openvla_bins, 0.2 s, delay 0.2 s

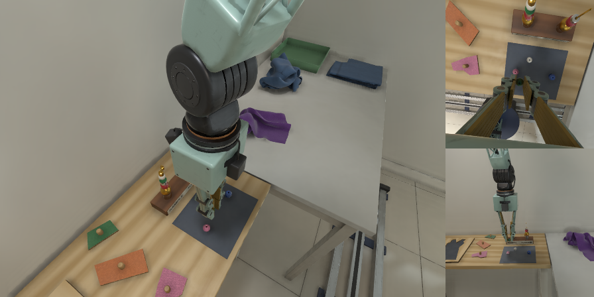R -29 139 507, -5 69 73, 50 -61 61, 18. Camera 585, 5 -68 -73

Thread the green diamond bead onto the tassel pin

112 94 138 128 128 128 0
